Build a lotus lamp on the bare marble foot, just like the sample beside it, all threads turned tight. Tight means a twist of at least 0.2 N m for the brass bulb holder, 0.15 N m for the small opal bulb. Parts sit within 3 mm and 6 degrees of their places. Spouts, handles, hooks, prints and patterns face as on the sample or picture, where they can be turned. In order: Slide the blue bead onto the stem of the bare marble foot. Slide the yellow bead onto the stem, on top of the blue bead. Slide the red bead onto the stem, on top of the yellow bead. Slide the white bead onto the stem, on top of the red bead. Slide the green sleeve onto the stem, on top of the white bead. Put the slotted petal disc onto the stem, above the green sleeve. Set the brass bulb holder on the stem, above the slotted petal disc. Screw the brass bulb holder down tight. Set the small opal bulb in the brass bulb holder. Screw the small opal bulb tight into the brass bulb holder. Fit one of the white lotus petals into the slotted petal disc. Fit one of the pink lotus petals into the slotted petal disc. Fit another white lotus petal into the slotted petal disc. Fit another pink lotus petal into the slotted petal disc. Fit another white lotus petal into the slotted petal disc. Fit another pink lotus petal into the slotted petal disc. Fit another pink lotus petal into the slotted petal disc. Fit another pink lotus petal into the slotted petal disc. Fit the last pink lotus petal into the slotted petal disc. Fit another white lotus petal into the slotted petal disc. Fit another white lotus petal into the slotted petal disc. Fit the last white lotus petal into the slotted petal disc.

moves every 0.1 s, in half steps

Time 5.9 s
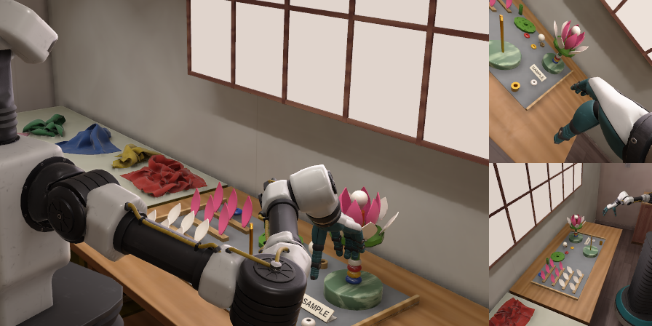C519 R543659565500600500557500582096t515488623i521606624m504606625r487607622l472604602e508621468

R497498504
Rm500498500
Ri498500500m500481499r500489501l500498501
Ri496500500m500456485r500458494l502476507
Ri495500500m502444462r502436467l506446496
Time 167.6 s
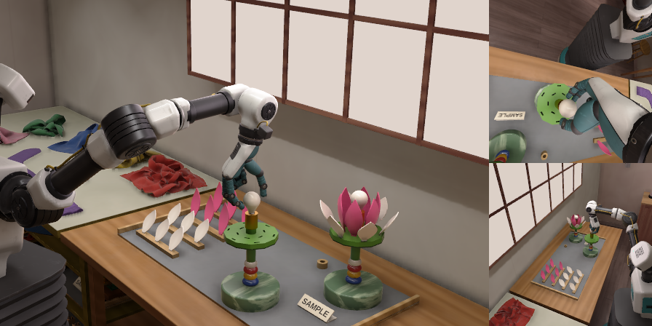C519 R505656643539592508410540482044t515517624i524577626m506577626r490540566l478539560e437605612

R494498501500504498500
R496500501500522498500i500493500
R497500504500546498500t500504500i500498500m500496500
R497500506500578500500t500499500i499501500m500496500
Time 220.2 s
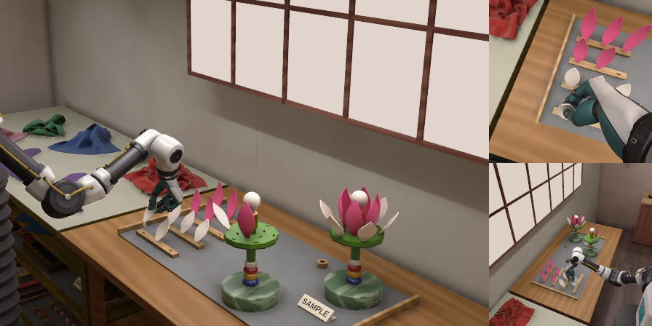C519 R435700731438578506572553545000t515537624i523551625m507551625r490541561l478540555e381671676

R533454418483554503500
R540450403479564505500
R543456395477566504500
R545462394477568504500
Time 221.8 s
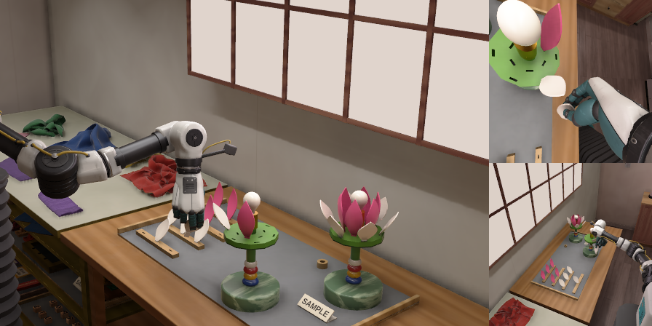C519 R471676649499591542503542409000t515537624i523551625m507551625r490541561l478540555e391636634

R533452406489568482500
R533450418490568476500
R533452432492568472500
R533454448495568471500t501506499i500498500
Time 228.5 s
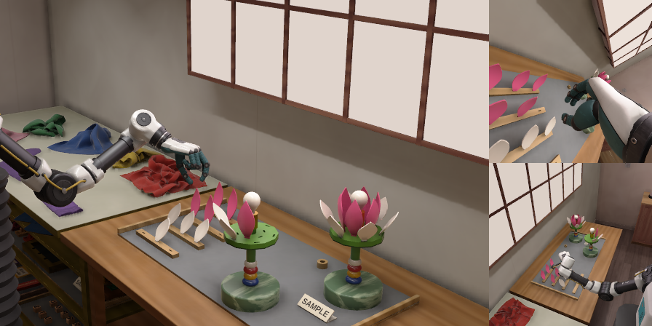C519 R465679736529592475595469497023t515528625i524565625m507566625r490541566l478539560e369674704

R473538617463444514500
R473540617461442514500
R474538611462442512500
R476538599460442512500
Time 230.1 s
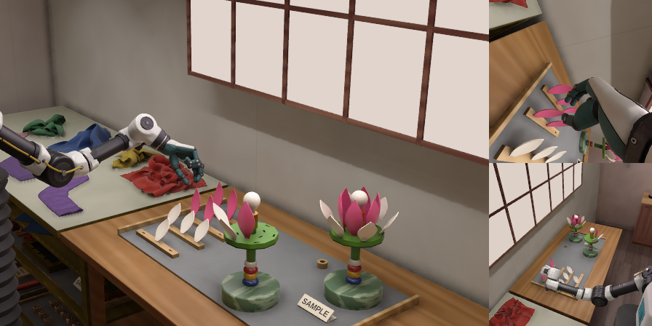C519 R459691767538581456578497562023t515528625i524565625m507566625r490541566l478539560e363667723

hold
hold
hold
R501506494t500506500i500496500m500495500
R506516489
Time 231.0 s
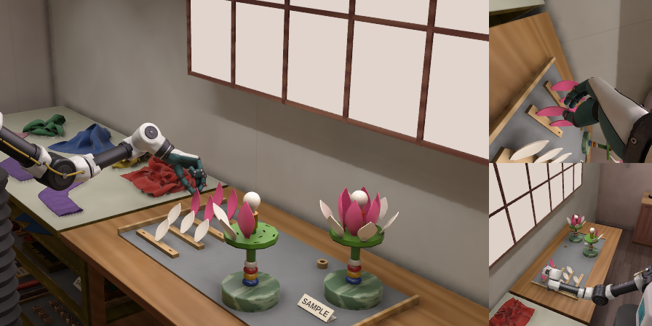C519 R463699763538581456578497562008t515535625i524559625m507558626r490541566l478539560e365668720

R506512491t500505500i500496500m500494500
Rt500505500i500496500m500494500
Ri500495500
Rt500500499i500495500m500499499
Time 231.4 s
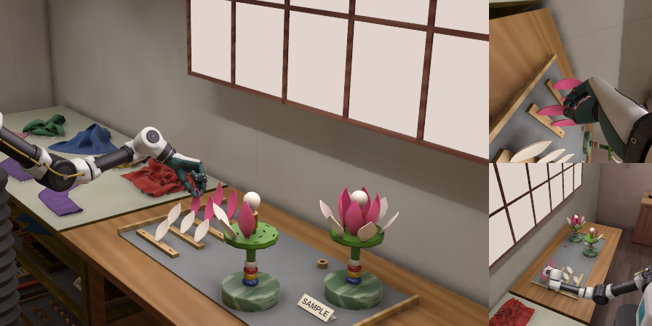C519 R464700762538581456578497562000t515539625i524554625m507553626r490541566l478539560e365669719

Rt500505498i499500499m499497498
R498488500t501508498i499500499m499496498r500500498l500500498
R498474502t501508498i499501499r500500497
R498462502l501500497
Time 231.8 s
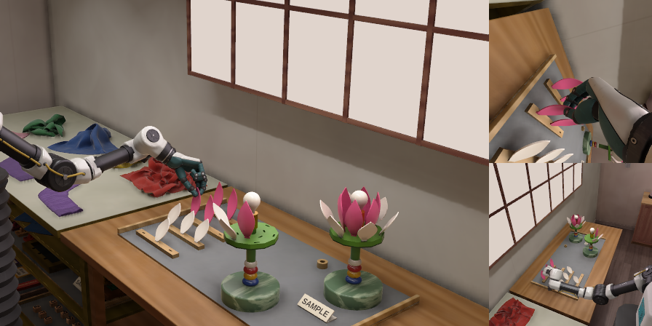C519 R464699762538581456578497562000t515540625i523554625m506554626r490541564l478539558e366668719

R498458502t500505498i500499500r500500497
R498466502
R498478502i500497499r500501498l500501498
hold
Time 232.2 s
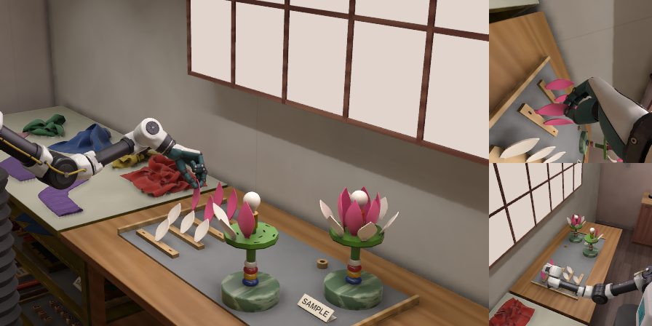C519 R464693762538581456578497562000t515540624i524555625m506553626r490541561l479539556e366667720

hold
hold
R504484488495496503500
R510470473492494511500
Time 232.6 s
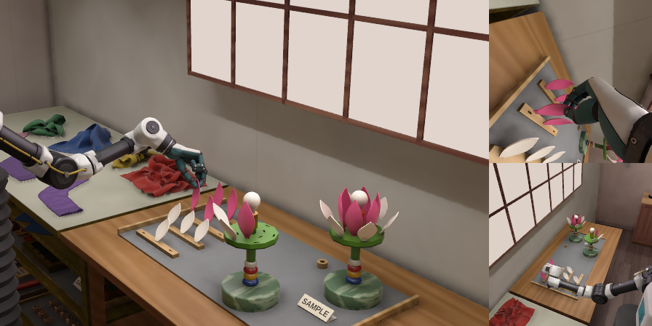C519 R464693762538581455578498563000t515540624i524554625m506553626r490541561l479540555e367667720

R524446451487490520500
R531434434481486527500
R533432418479482531500
R528446413479482531500
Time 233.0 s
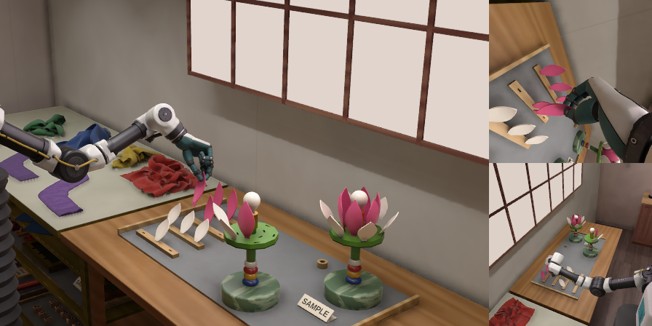C519 R470682750529581449571518568000t515540624i524554625m506553626r490541561l479540555e377660716

R522464427484484526500
R512480447487488516500
R505490470493494509500
hold
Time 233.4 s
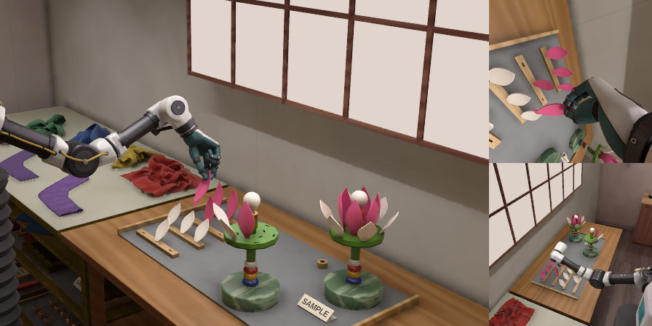C519 R473678738523580444561533572000t515540624i524554625m506553626r490541561l479540555e384656712

hold
hold
hold
hold
B499494500
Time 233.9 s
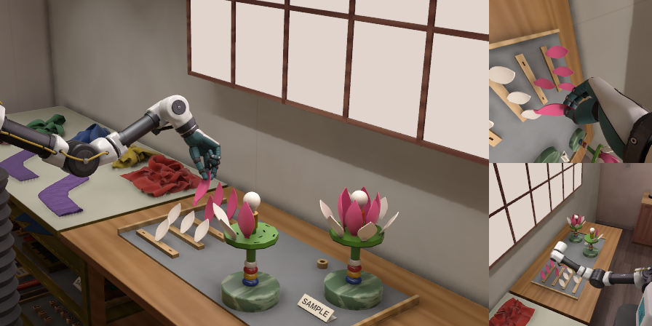C519 R473678738522580444561534572000t515540624i524554625m506553626r490541561l479540555e384655712

B498483500
B497472500
R504500490 B496464499
B495459499
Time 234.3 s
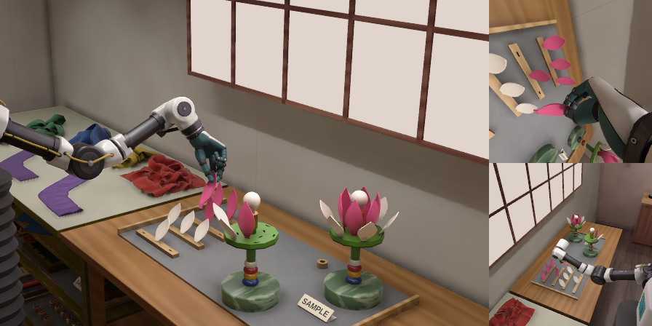C519 R479678730522579443561534571000t515540624i524554625m506553626r490541561l479540555e391655704

B495458499
Rt499505499i499499500 B496462500
B496470500
B497481500
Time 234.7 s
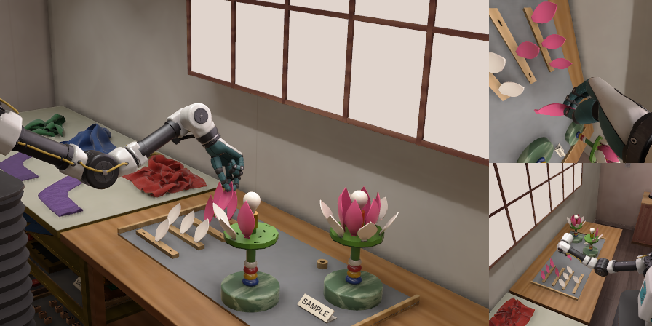C519 R491678716522580444561534572000t515540625i523555625m506552626r490541561l479540555e401656691

B499493500
hold
hold
hold
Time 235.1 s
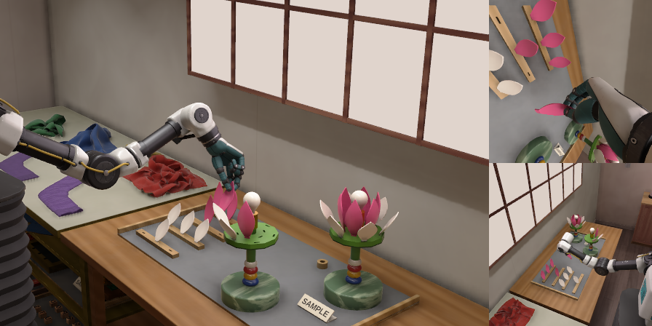C519 R491677716522579444561534571000t515540625i523555625m506552626r490541561l479540555e402656690

hold
hold
hold
hold
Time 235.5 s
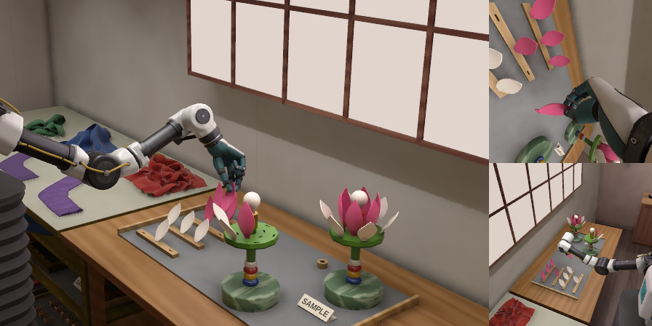C519 R492678715522580444561534571000t515540625i523555625m506552626r490541561l479540555e402656689

hold
hold
hold
R500488486502490502500
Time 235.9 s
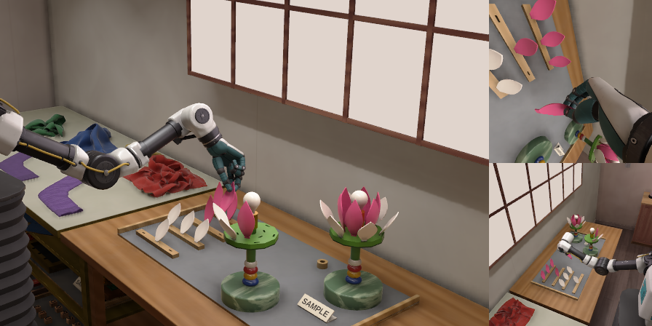C519 R491678715522580444561534571000t515540625i523555625m506552626r490541561l479540555e402656690

R504480472505480505500
R510468449507466507500
R512460435509454509500
R514452425511444510500
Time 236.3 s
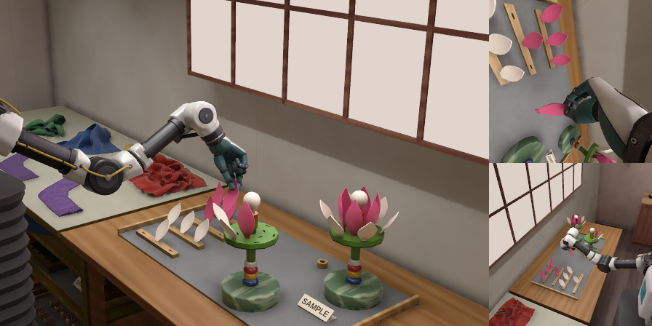C519 R494673707529583452544533584000t515540625i523555625m506552626r490541561l479540555e407657679

R512452425511442510500
R510450423511440510500
R508452422511440508500
R507450420511440506500
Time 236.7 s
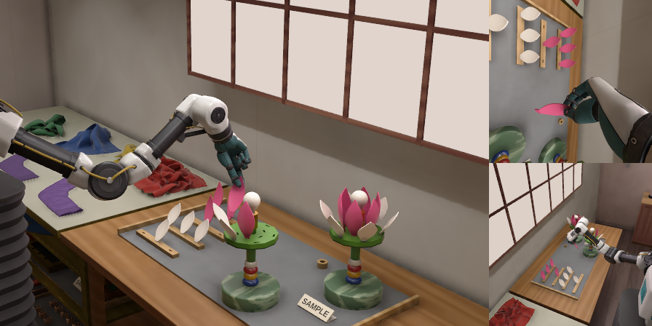C519 R497665693540587472505528596000t515540625i523555625m506552626r490541561l479540555e415651658

R505450416513440506500
R505448408517436505500
R502450401522434501500
R497458390525432498500
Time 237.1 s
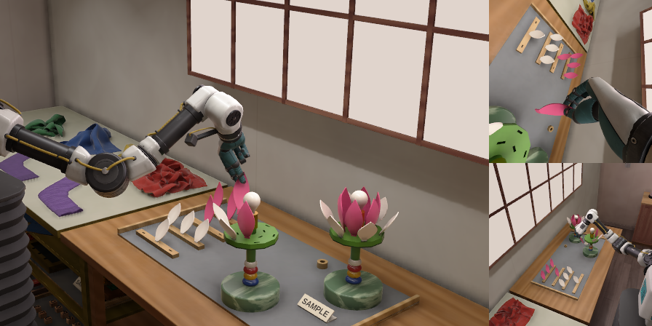C519 R498656677544590499464518591000t515540625i523555625m506552626r490541561l479540555e419639639

R494470386527432494500
R490484395528440488500
R488496413529450486500
R486504435522462487500
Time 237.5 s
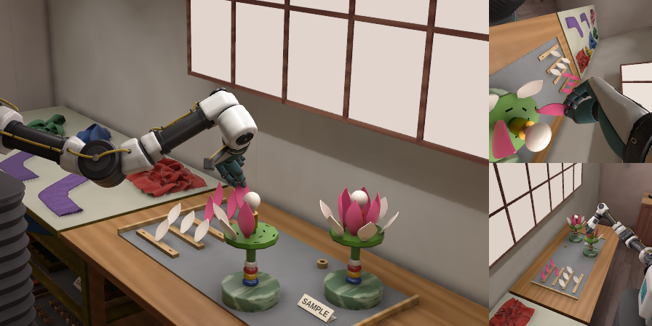C519 R498653658543584534431507572000t515540625i523555625m506552626r490541561l479540555e419628628

R487504455518472489500
R488504476511482492500
R490502486509488493500
R491500493
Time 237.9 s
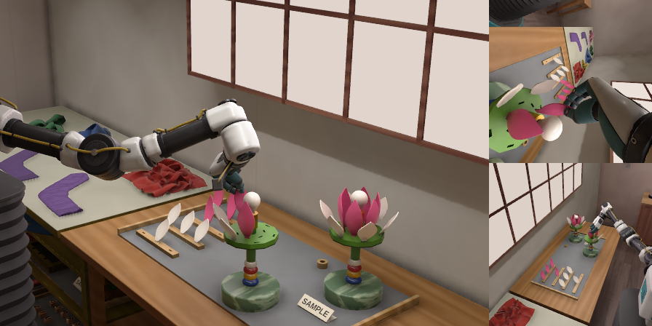C519 R497654652542577548421504561000t515540625i523555625m506552626r490541561l479540555e420624627

R492498497502496498500
R492498499500498498500
hold
hold
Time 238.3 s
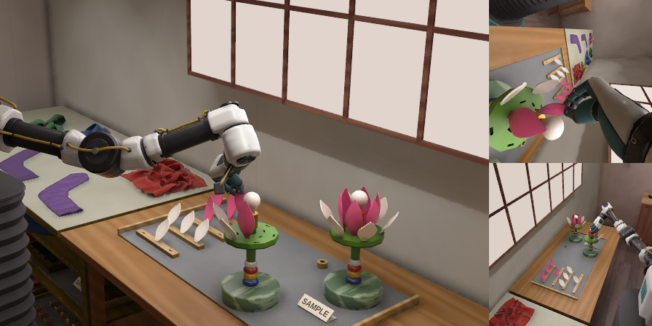C519 R497654651542576550420505560000t515540625i523555625m506552626r490541561l479540555e420624628

hold
hold
R486498502500500502500
R482498501499500506500
R478500499499502508500
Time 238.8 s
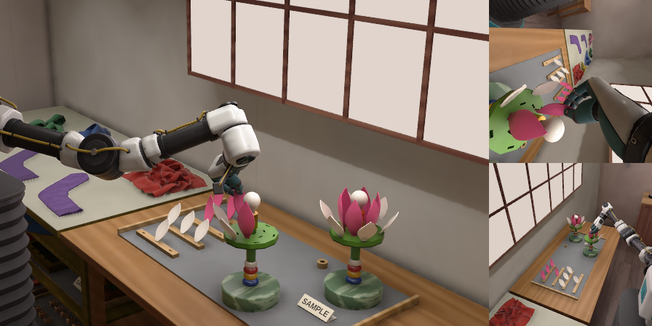C519 R495654651540577550420503560000t515540625i523555625m506552626r490541561l479540555e420624627

R480500499499502508500
R484504499
R489506502
R494510501
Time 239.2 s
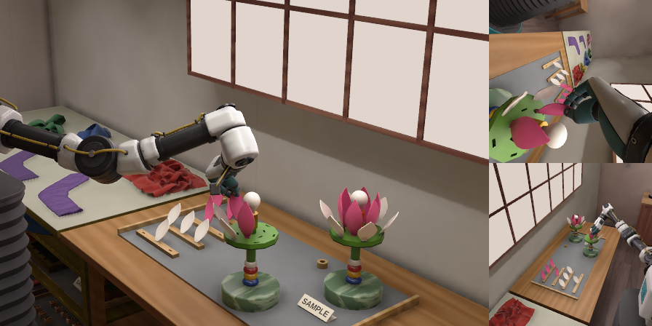C519 R494656651538579549420501560000t515540625i523555625m506552626r490541561l479540555e419626625

R496512499
R494516499
R496520499
R496514501
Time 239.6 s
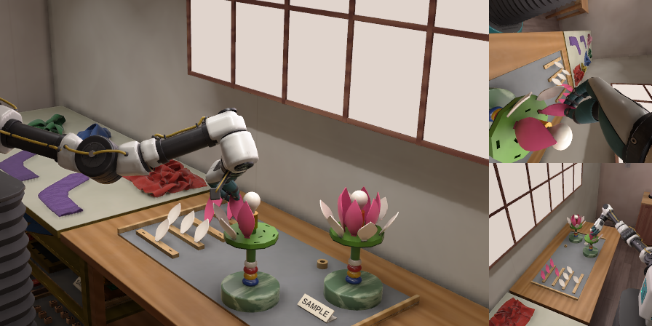C519 R494658650538578549420501560000t513540625i523555625m506553626r490541561l479540555e419626626

R496508501
hold
hold
hold
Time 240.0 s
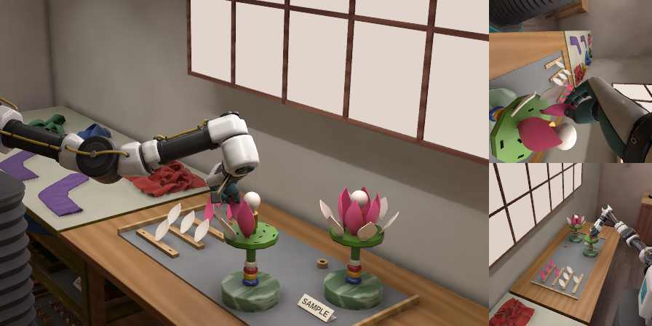C519 R494660650538578549420501560000t513540625i523555625m506553626r490541561l479540555e419626626

R491486503
R489474504
R489466504
R489466504
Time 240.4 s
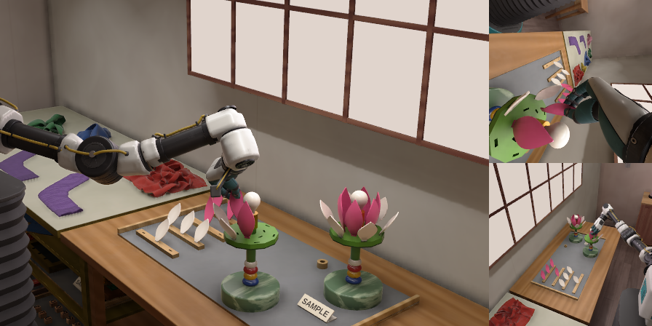C519 R494656650538578549420501560000t514540625i523555625m506553626r490541561l479540555e419626625

R489476502
hold
hold
hold
R493496503
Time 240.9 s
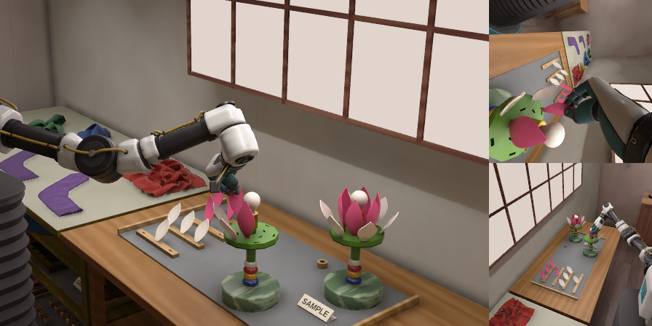C519 R494654650538578549420501560000t514540625i523555625m506553626r490541561l479540555e419625625

R493496503
hold
hold
R494502499
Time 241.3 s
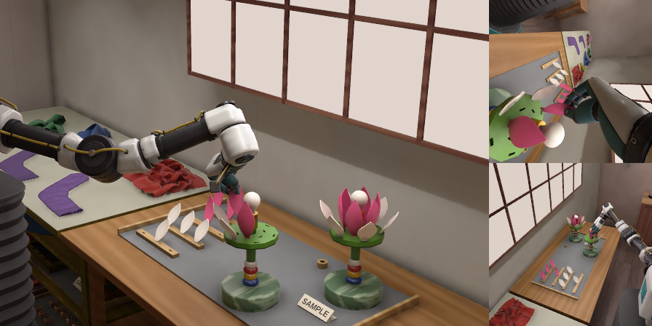C519 R494654651538578549420501560000t514540625i523555625m506553626r490541561l479540555e419625625

R496506497
R497510495
R496510497
R497510495
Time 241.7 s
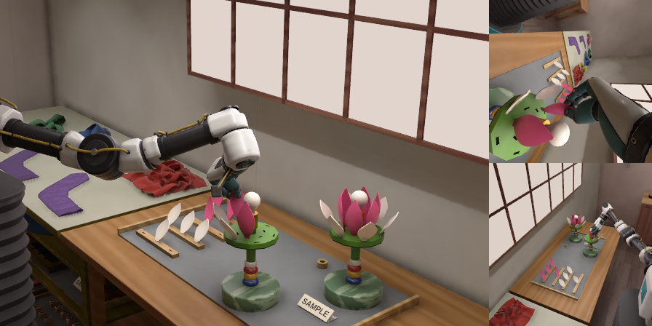C519 R495657650538578549420501560000t514540625i523555625m506553626r490541561l479540555e420624627

R497508495
R496506499
R494508501
R494510499
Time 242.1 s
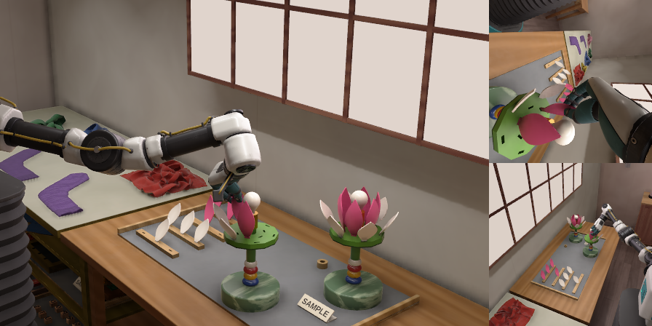C519 R495659649538578549420501560000t513540625i523555625m506553626r490541561l479540555e421623630

R494512497
R492516499
R492520501
R494514501e502492511
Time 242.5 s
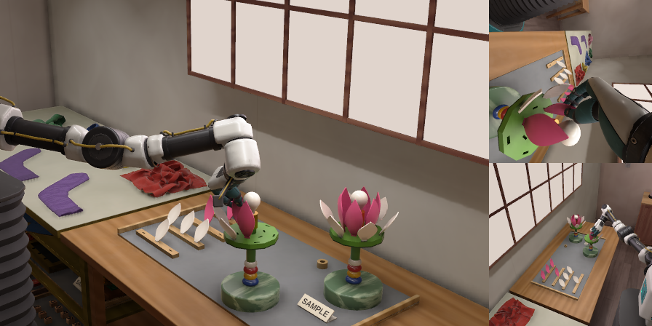C519 R495661648538578549420501560000t513540625i523555625m506553626r490541561l479540555e422621632

Re504486513
R493504503t502506498i500497499m500498499
hold
hold
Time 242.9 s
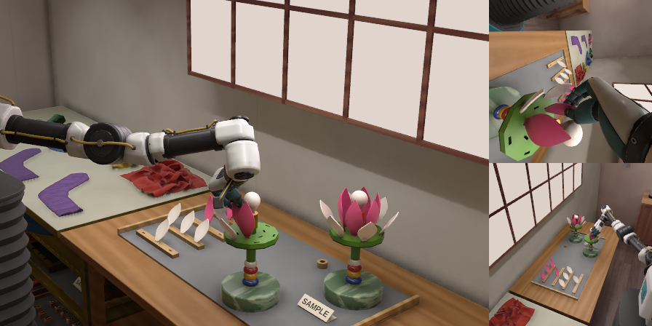C519 R495662648538578549420501560000t513540624i524555625m506553626r490541561l479540555e423619634

hold
R492498501t501503499i500499499m500498499
R491496503t500500501i499500500m500499500e497512491
Rt500498500i500502500m500502500
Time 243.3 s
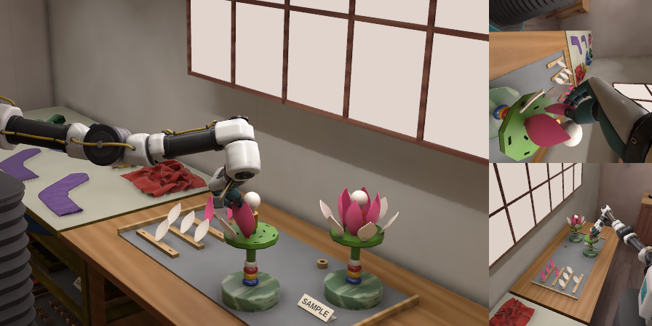C519 R496662649538578549420501560000t513539625i523555625m506553626r490541561l479540555e422620633

R492494499t500496500i500504500m500505500
R487486494t501489499i501511500m500512500r500500501l500500501e487524466
R477474490t501488499i500511500m500513499r500499503l500500502
R468464485495504503500t501487499i500507500m500508499r500498503
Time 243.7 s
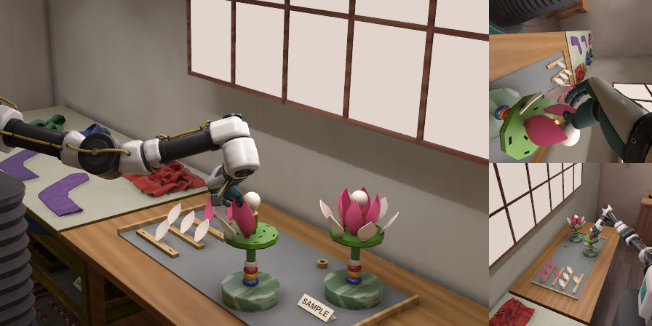C519 R494660647538579548421501561020t514531624i524565625m506565625r490541562l478540556e420624627

R464454486493510507500t501490500i500502500r500499503l500500502
R460462508485520520500t501498500i500499500m500499500r500500502l500500502
R458474536474532534500t500502501r500500502
R459496566467542543500r500500502
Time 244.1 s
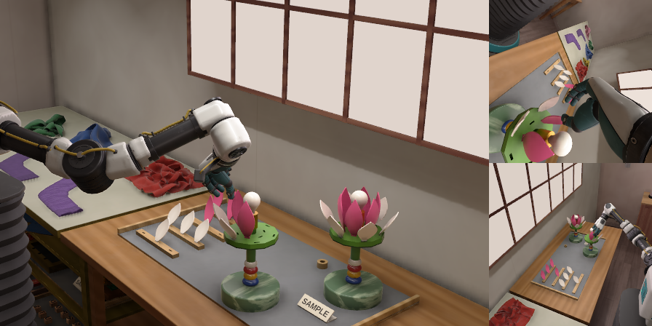C519 R487654649531590531431498573024t515526624i524565625m506565625r490540565l478540558e415626615

R458514584465546543500l500499501
R460532599467550539500l501499501
R461544603470554536500
R461552603473556532500
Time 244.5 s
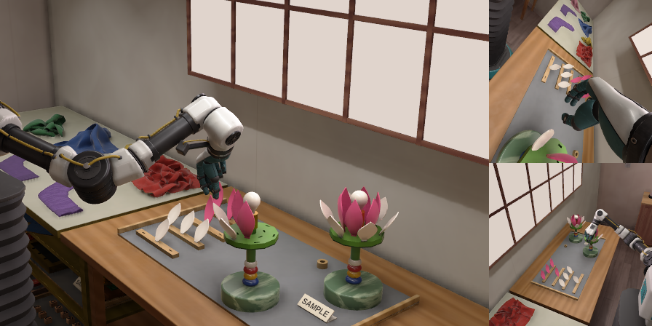C519 R479662667511599503460502592023t515528625i524565625m506565625r490540566l479539559e415634620

R462554601475556528500
R460554599476558525500
R458556601476558523500
R454558598478560523500
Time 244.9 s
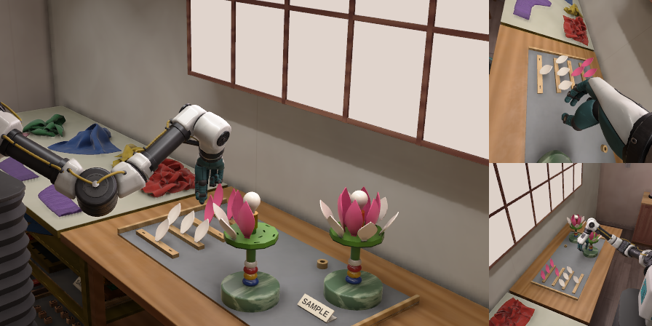C519 R471674686492599485496514599023t515528625i524565625m506565625r490540566l479539559e414648632

R454558596480560521500
R453558592479560519500
R453558592479560519500
R451558591481562519500
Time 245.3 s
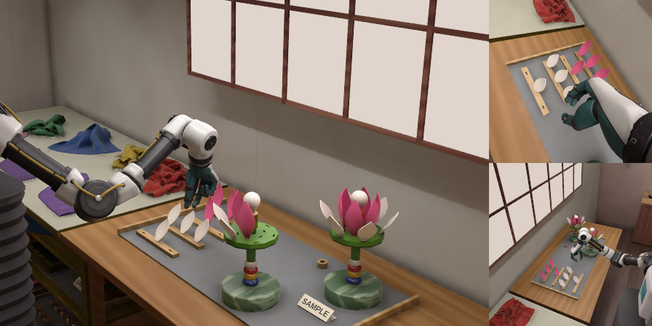C519 R462685704471593480532529590023t515528625i524565625m506565625r490540566l479539559e408662651

R449558589481564519500
R448558583479564517500
R450556573477560517500
R461546553480550513500
